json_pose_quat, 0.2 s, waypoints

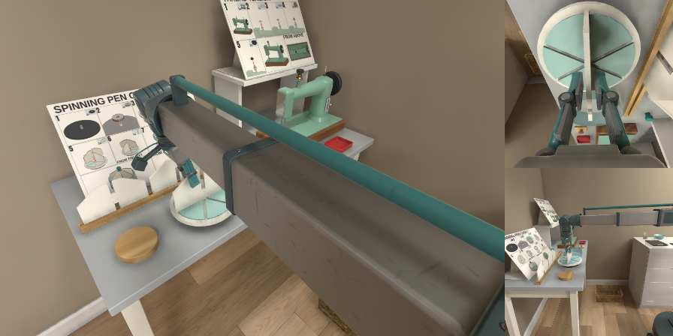R 914 -144 122, 0 -23 -97, 100 -1 0, 15. Base. Camera 402 121 541, 60 -57 -56, -68 -73 2
{"arm": {"position": [0.914, -0.144, 0.122], "rotation": [0.081, 0.704, 0.701, -0.079], "gripper": 0.015}, "base": [0.000, 0.000, 0.000]}

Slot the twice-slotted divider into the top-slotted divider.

{"arm": {"position": [0.914, -0.144, 0.127], "rotation": [0.081, 0.704, 0.701, -0.080]}}
